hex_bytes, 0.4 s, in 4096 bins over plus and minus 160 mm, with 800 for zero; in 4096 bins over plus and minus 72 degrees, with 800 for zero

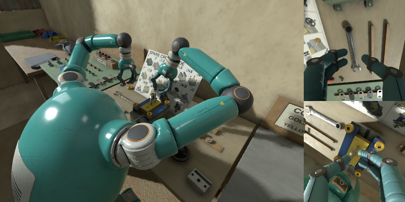R 43 421 650, -33 94 8, 91 34 -23, 15, tips 0 -16 145, 12 16 146, -12 16 147. L -132 456 777, 0 100 -1, -80 -1 -60, 28, tips 0 23 145, 12 -22 146, -12 -21 147. Base. Camera 1453, 1 61 79, 100 -2 0

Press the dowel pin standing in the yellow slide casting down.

80082786D800800800E0D800800800800800800800800800800800800800800800C70800800800800800800800800800800800800
